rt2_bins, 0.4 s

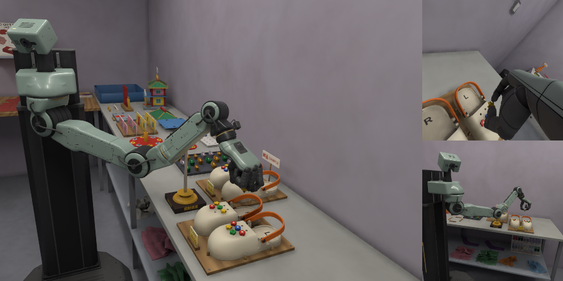R 647 541 192, 1 0 -100, 93 35 1, 6, tips 22 37 128, 25 71 131, 8 53 78, -14 51 69. Base. Camera 1428 59 667, -86 40 -33, 41 91 4

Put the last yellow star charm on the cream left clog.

0 162 119 83 128 129 99 255 128 128 128 128 128 128 128 128 128 128 128 128 128 128 128
